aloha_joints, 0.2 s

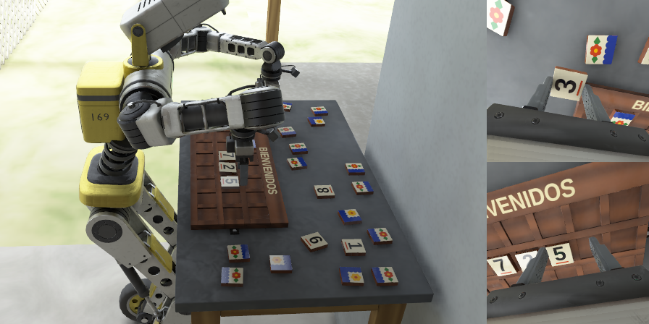R joints 113 25 -120 129 94 -62 98, 302 -76 892, 2 0 -100, 0 -100 0, 70. L joints 66 63 -66 106 80 -94 39, 425 310 887, 0 0 -100, -2 -100 0, 50. Torso joints 379. Base. Camera 165 -1304 1740, 9 83 -55, 100 -9 4
[1.146, 1.097, -1.159, 1.842, 1.389, -1.648, 0.677, 0.45, 1.975, 0.441, -2.086, 2.251, 1.639, -1.090, 1.705, 0.64, 0.379, 0.000, 0.000, 0.000]

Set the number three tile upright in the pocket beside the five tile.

[1.187, 1.029, -1.187, 1.953, 1.408, -1.695, 0.681, 0.37, 2.007, 0.593, -2.133, 2.222, 1.626, -1.111, 1.528, 0.64, 0.380, 0.000, 0.000, 0.000]
